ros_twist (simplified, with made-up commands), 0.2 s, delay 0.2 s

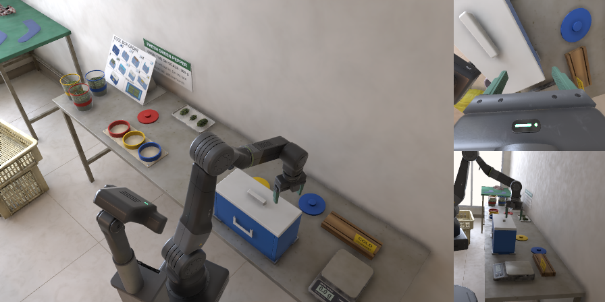R 459 -240 1067, 0 1 -100, 76 -65 0, 94. Base. Camera -484 -436 2261, 63 31 -71, 44 -90 0

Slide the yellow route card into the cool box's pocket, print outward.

twist: {linear: {x: 0.053, y: -0.266, z: -0.062}, angular: {x: -0.01, y: -0.01, z: -0.92}}
gripper: {position: 0.110}
cmd_vel: {linear: {x: 0.000, y: 0.000}, angular: {z: 0.00}}
